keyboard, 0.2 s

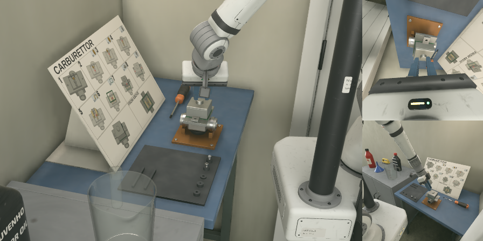R 66 563 1129, -2 86 51, -100 0 -4, 18. Base. Camera 699, 1 49 87, 100 -2 0

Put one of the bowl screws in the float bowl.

> d4 f8 s47 k6 q1
